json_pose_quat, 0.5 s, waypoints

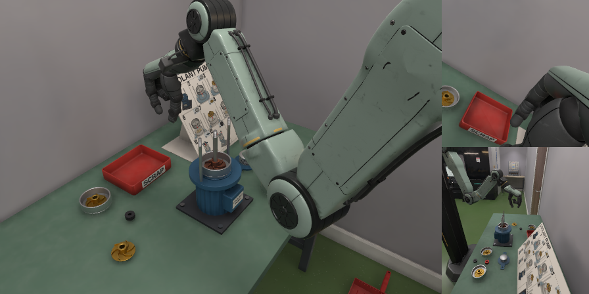R 607 -111 305, 4 0 -100, 100 -6 4, 15, tips 20 32 149, 20 79 150, 8 52 89, -13 48 80. Camera 85 327 678, 51 -63 -58, -77 -63 1
{"arm": {"position": [0.607, -0.111, 0.305], "rotation": [0.016, 0.729, 0.684, 0.015], "gripper": 0.015, "thumb": [0.020, 0.032, 0.149], "index": [0.020, 0.079, 0.150], "middle": [0.008, 0.052, 0.089], "ring": [-0.013, 0.048, 0.080]}}

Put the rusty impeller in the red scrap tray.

{"arm": {"position": [0.524, -0.181, 0.284], "rotation": [0.014, 0.740, 0.673, 0.012], "gripper": 0.014, "thumb": [0.019, 0.033, 0.149], "index": [0.020, 0.080, 0.150], "middle": [0.008, 0.052, 0.090]}}
